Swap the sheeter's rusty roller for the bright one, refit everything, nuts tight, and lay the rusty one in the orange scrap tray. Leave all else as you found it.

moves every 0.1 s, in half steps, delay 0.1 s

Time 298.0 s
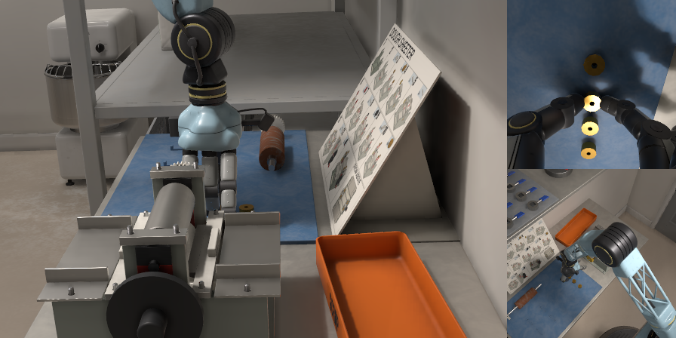C520 R479617530500600500495500400017t500479675i530621660m500520678r470617663e421449544

Ri500492506m500472488r500496503
Ri500492505r500496503
Ri500492505r500494504
Ri500492505r500497502
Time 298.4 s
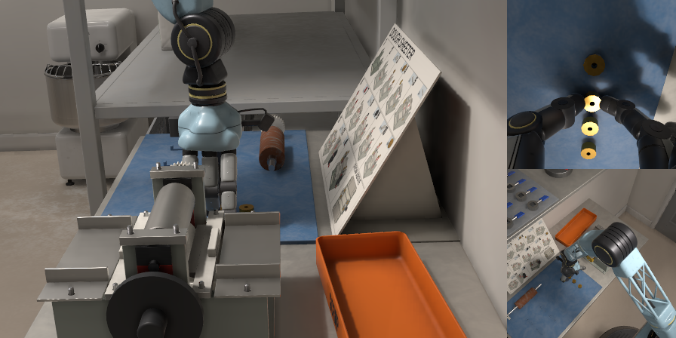C520 R479617530500600500495500400016t500480675i530611667m500520677r470611668e421449544

R500498500i500492505m500472487
R500488500500498500500i500492505r500499501
R500476500500494500500i500491504
R499460498500478500500
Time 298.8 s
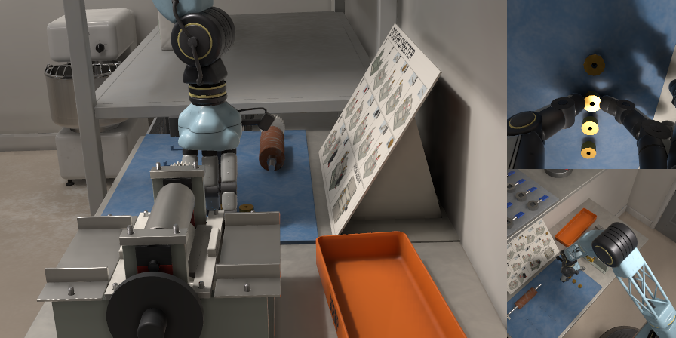C520 R479616530500600500496500400016t500480675i530602673m500520677r470608670e420448544

R497446500500458500500i500495502r500501499
R500426500500440500500
R499412498500426500500
R499396496500412500500r500497501
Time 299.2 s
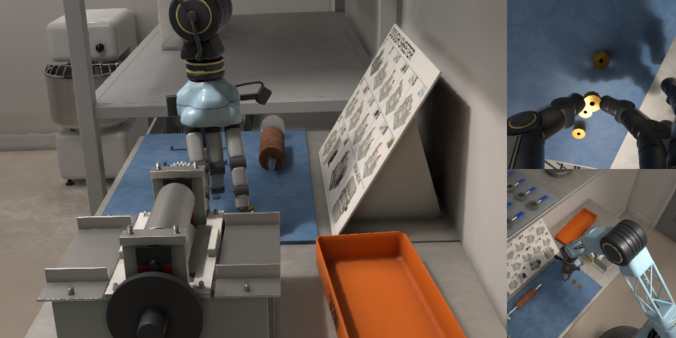C520 R479605530500600500523500403016t500480675i530595676m500520677r470607671e413441541

R498388491498404501500
R496390483498406501500r500495503
R496398475500410500500r500494503
R493410462501416502500e442468447
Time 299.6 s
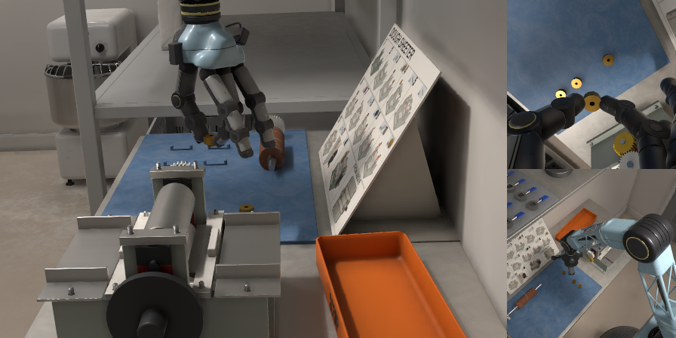C520 R478583529501600499579499438016t500480675i530595676m500520677r470604672e399429534

R490424449500420503500
R490438439500422503500r500496502
R489454429500424500500
R486470419500426500500
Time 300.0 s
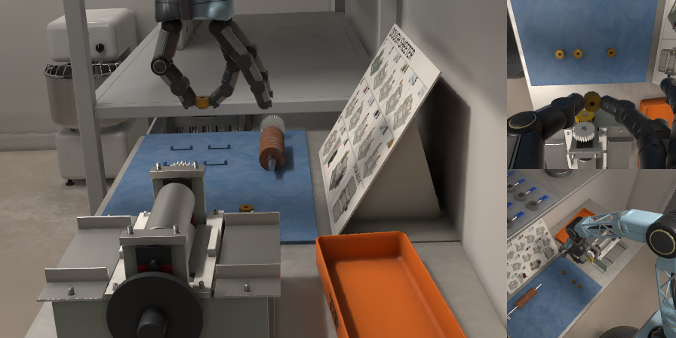C520 R477567519500600499600500494016t500480675i530595676m500520677r470598675e387423523

R485484414500426500500
R485492414500426500500
R485498414498426501500
R484498413498424501500
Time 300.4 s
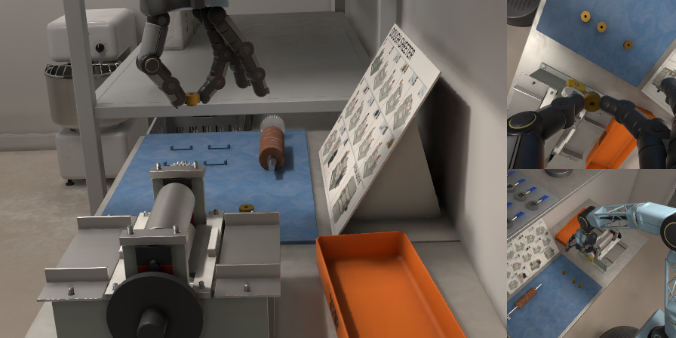C520 R474562502501600500588499547016t500480675i530595676m500520677r470596676e382423512

R483500411500424500500
R481500410500424500500
R483500409499424498500e475520433
R484500410497422500500e473522432
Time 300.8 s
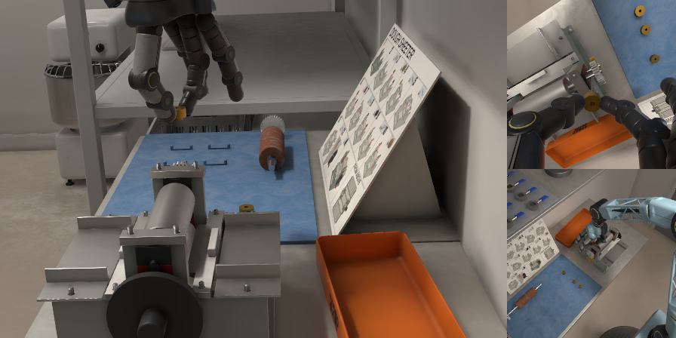C520 R471562483500600500549499587016t500480675i530595676m500520677r470596676e377425500

R483500409498422501500e475524433
R484500410500422500500
R483500411499424498500
R483500411499424498500
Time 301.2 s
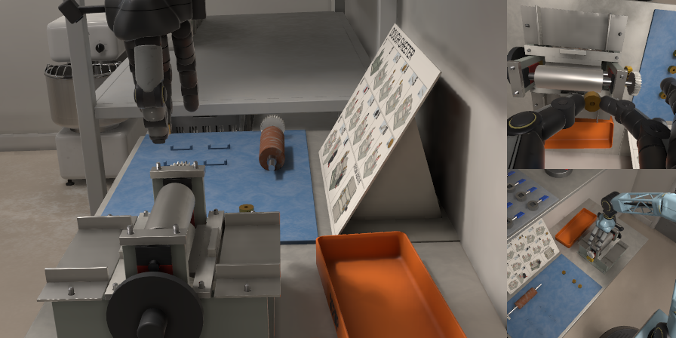C520 R467562464500600500494500600016t500480675i530595676m500520677r470596676e372431485

R483498411497424500500
R485502412498424501500
R485502414500426500500
R486506422499432498500
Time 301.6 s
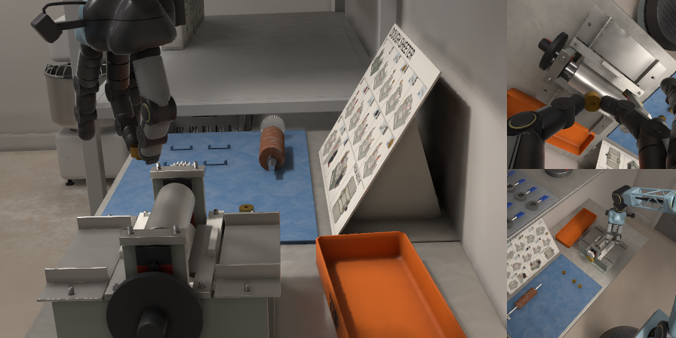C520 R464562445500600500442500581016t500480675i530595676m500520677r470596676e366437472

R488512438499444498500
R490516459499456498500
R495518478499472498500
R498514491497484500500
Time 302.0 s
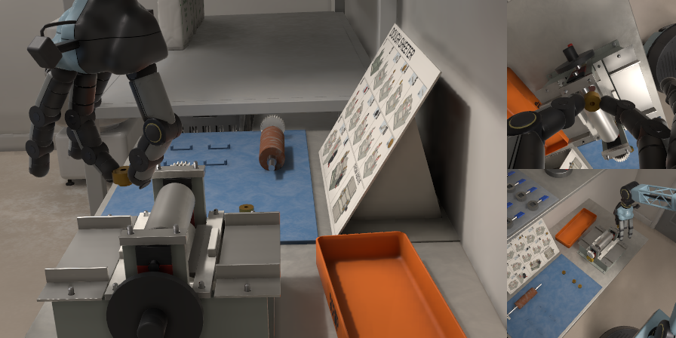C520 R462564432500600501413500550016t500480675i530595676m500520677r470596676e362444462

hold
hold
hold
hold
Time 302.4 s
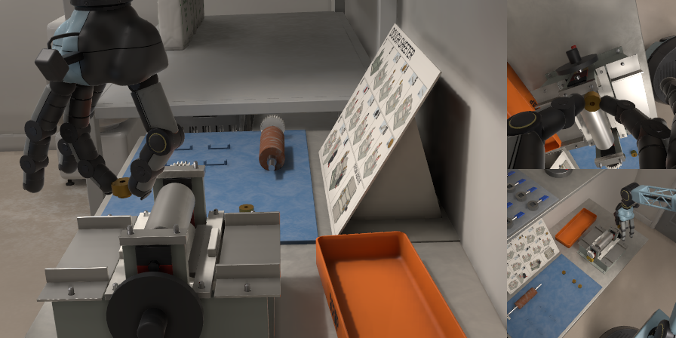C520 R462566431500600500410500543016t500480675i530595676m500520677r470596676e362446460

R500510500
R500520500
R502532499
R502534499
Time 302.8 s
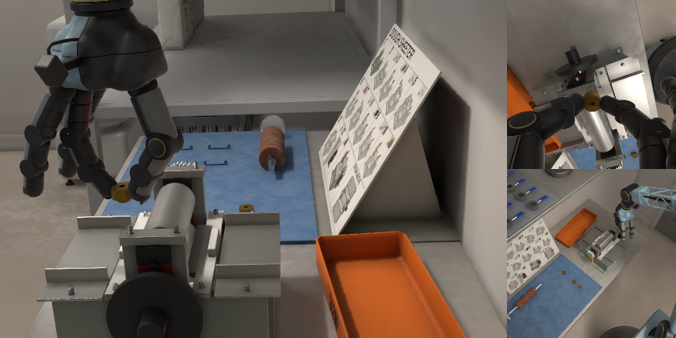C520 R462568431500600499410500543016t500480675i530595676m500520677r470596676e362446460

R500526500
R500516500
R501508502
R501508502
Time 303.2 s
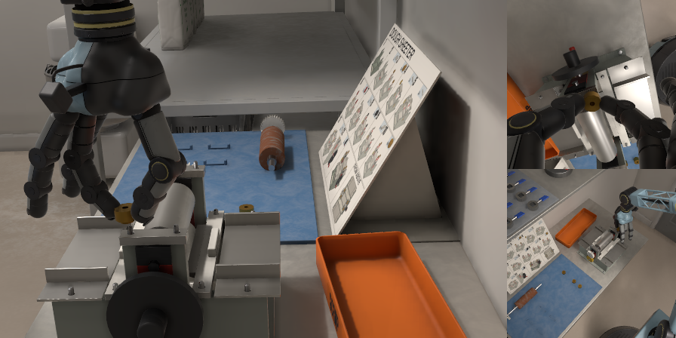C520 R462574431500600500410500543016t500480675i530595676m500520677r470596676e364449458

R500508500
R500506500
R500504500
hold
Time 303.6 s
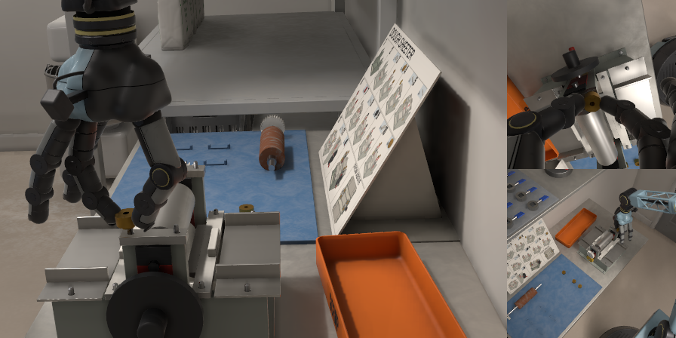C520 R462575431500600499410500543016t500480675i530595676m500520677r470596676e364449458

hold
R500504500502540499500
R498504501503580500500e516486520
R500502503501598502500
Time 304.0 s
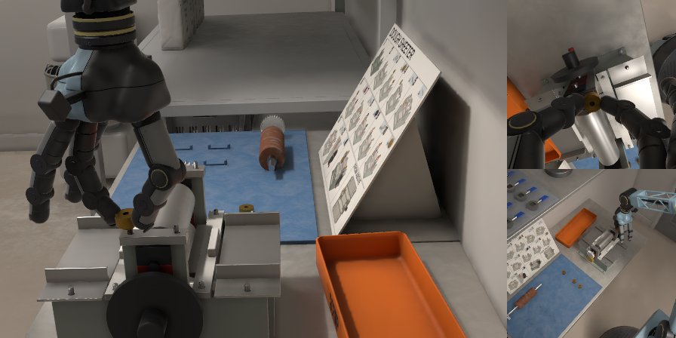C520 R462576430500600500415501552016t500480675i530595676m500520677r470596676e365449459

R500502500501598502500
R497498500500598500500
R497498500500598500500
R497498500500598500500
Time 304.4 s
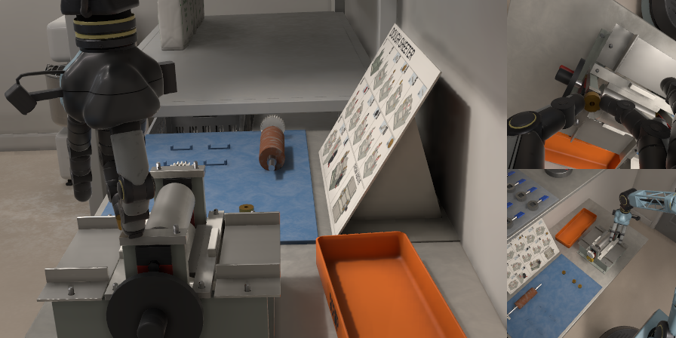C520 R462576431500600500470500595016t500480675i530595676m500520677r470596676e370445466

R497498500500598500500
R497500500501598502500
R497500500501598502500
R496500501501596502500
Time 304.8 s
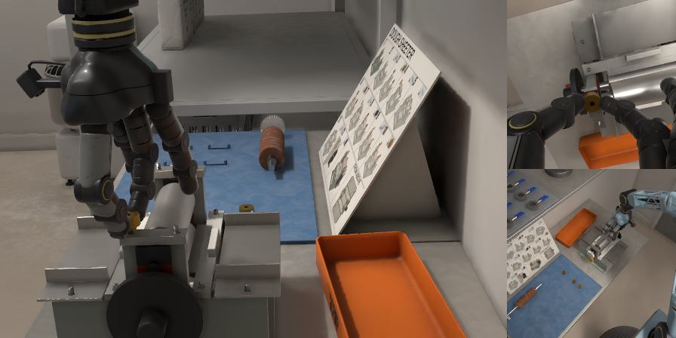C520 R462576431500600500541500591016t500480675i530595676m500520677r470596676e376441473

R497500503500596500500
R497500503500598500500e521492529
R497500503501598502500
R497500503501598502500
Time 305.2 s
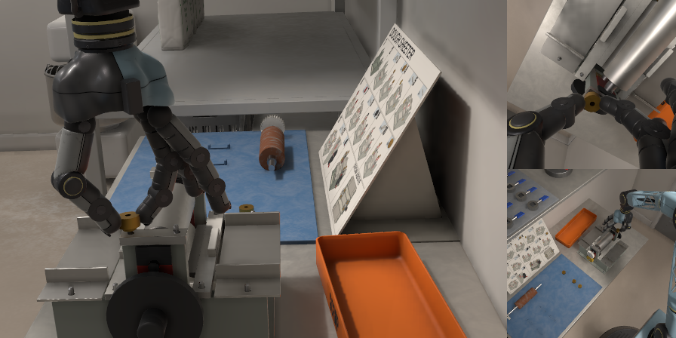C520 R461576431501600500591500542016t500480675i530595676m500520677r470596676e381439480

R498500504501598502500
R498500504500596500500
R500500503501596502500
R500500503501598502500
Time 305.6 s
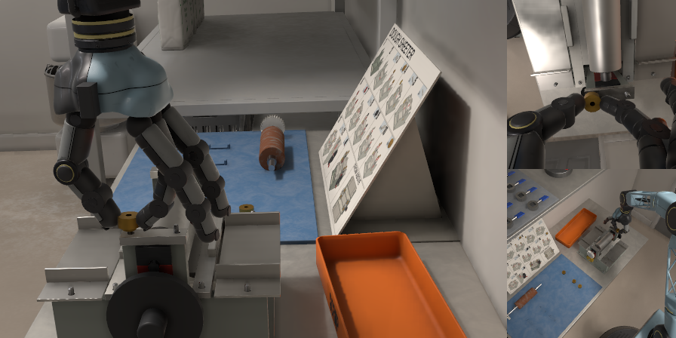C520 R461576431500600500596499471016t500480675i530595676m500520677r470596676e386438487

R501498504501598502500
R501498504500596500500
R501500504500596500500
R503500503500598500500
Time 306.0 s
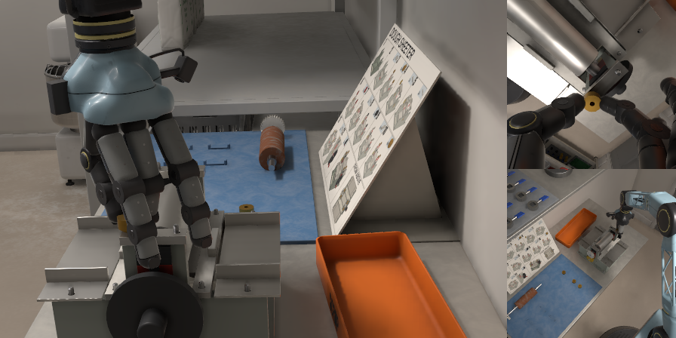C520 R461576431500600500553500415016t500480675i530595676m500520677r470596676e392438494

R501500502503598500500
R501500502503598500500
R501500502501596502500
R503500500501596502500
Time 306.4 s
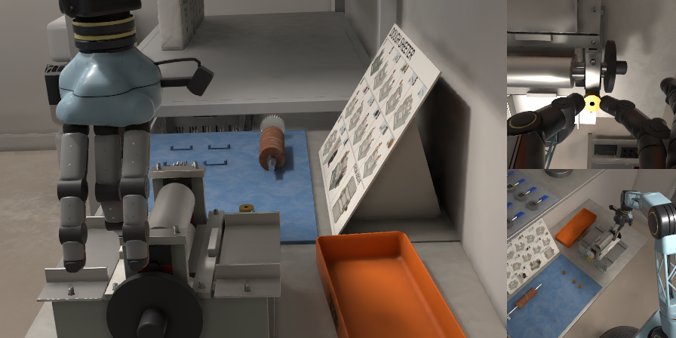C520 R461576431500600500484500401016t500480675i530595676m500520677r470596676e398439500

R503500500500598500500
R502500499500598500500
R502500499500598500500
R502500499501598502500
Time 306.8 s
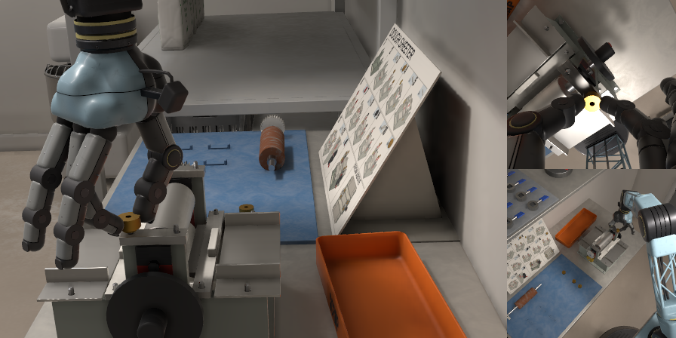C520 R462576431500600500423500436017t500480675i530595676m500520677r470596676e404441507

R502500499501596502500
R500502497500596500500
R499502498500598500500
R499502498500598500500
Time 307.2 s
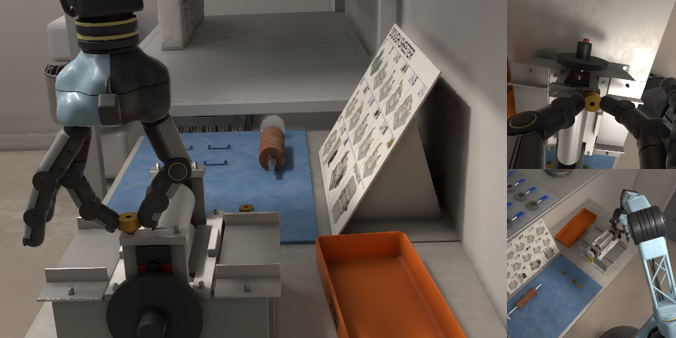C520 R462576431500600500400500503016t500480675i530595676m500520677r470596676e411444514

R497502497500598500500
R497502497500598500500e526520523
R497502497503586500500t500511496m500481493r500499500
R497502497501550502500t500503499m500495499r500499500
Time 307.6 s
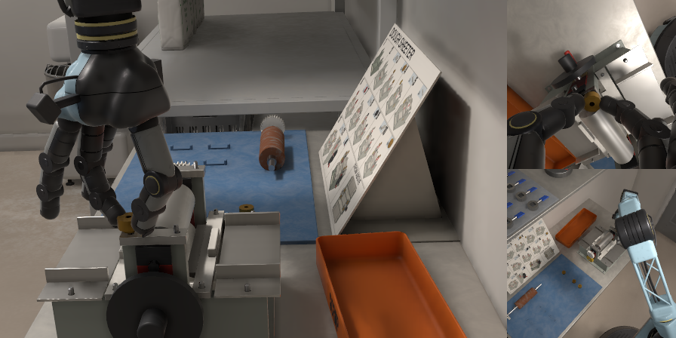C520 R462576430500600499427500568016t500480675i530595676m500520677r470596676e417448520

Rt500499500m500501500r500501500
R497502500r500501500
Rt500499500
Rt500499500m500500499
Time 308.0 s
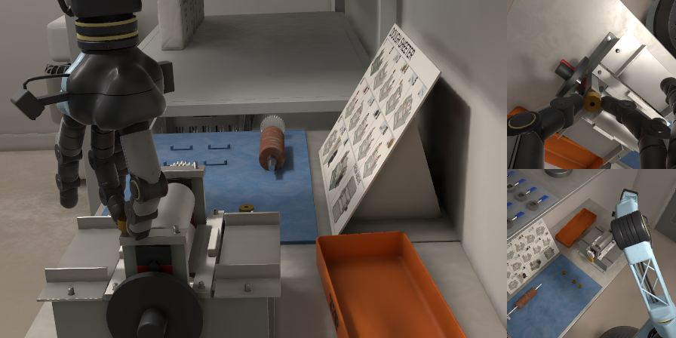C520 R462576430500600500444500583020t500478676i530595676m500522678r470597676e419450521

Rt500496500m500503500
Rt500493500i500512494m500506500r500511494
Ri500517491r500520488
Rt500496500i500517490m500502501r500520487
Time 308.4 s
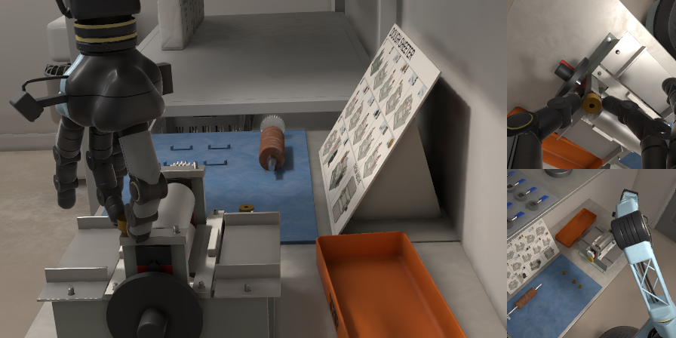C520 R461576430499600500444500583028t500474676i530600674m500525678r470601674e419450521

Rt500499500i500516489r500517487
Ri500513490r500511491
Ri500510492r500508494
Ri500507495
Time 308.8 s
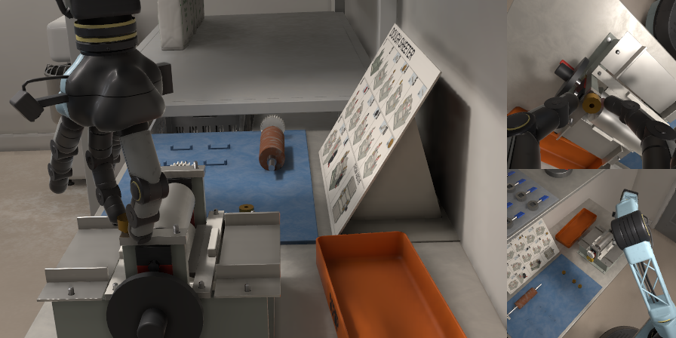C520 R461576430499600500444500583032t500471676i530619661m500526678r470621660e419450521

Ri500504497
R500500500499488498500r500500499
R500500500499452498500
R500498500500418500500i500502498r500501499
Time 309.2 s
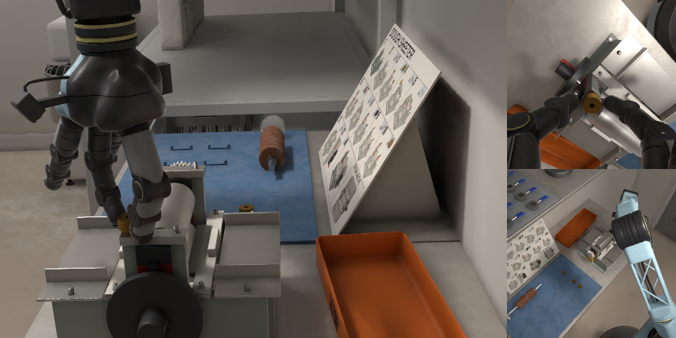C520 R461576430500600499438500578031t500471676i530622659m500526678r470623658e418450521

R500498500500404500500i500504496
R500498500500402500500
R500498500499404498500
R500498500499404498500
